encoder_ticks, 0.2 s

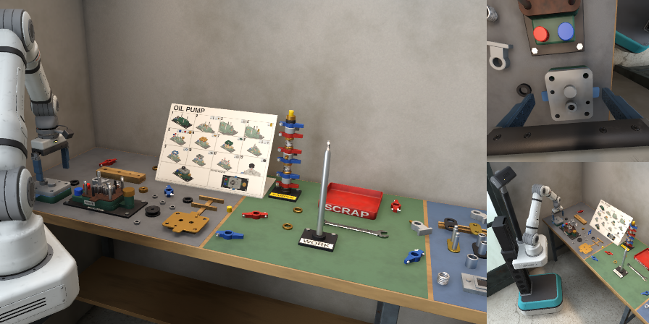R joints -62 34 104 0 42 -58, 306 471 895, 0 0 -100, -87 -49 0, 110. Torso joints 483. Base. Camera -112 -967 1459, 62 70 -35, 76 -65 3
1340,2430,3231,2054,2529,1391,110,483,0,0,2048

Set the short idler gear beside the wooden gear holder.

1401,2386,3277,2052,2528,1331,110,483,0,0,2048
